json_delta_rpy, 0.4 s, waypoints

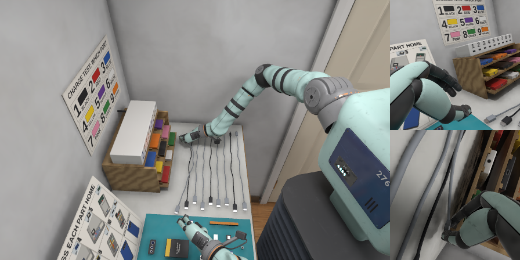R 404 -571 23, 38 -73 -57, 89 46 0, 2, tips 12 28 104, 13 49 106, 5 37 57. L 450 -99 142, 3 -72 -69, -78 42 -47, 26, tips 13 -20 104, 18 -58 105, 4 -58 105. Base. Camera 505 225 875, -14 -69 -71, -98 19 0

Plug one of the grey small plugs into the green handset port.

{"right": {"position": {"x": -0.2, "y": 6.2, "z": 6.4}, "rotation": {"roll": 0.7, "pitch": 0.0, "yaw": 5.7}, "grip": 0.00, "thumb": {"thumb_x": 0.3, "thumb_y": 5.3, "thumb_z": -1.3}, "index": {"index_x": 0.7, "index_y": -5.0, "index_z": -1.3}, "middle": {"middle_x": 0.0, "middle_y": 0.0, "middle_z": 0.2}}, "left": {"position": {"x": -0.1, "y": 0.0, "z": 0.1}, "thumb": {"thumb_x": 0.1, "thumb_y": 0.4, "thumb_z": 0.1}, "index": {"index_x": 0.0, "index_y": -0.2, "index_z": 0.0}, "middle": {"middle_x": 0.0, "middle_y": -0.2, "middle_z": 0.1}}, "base": {"forward": 0.0, "left": -0.1, "turn_left": 0.0}}
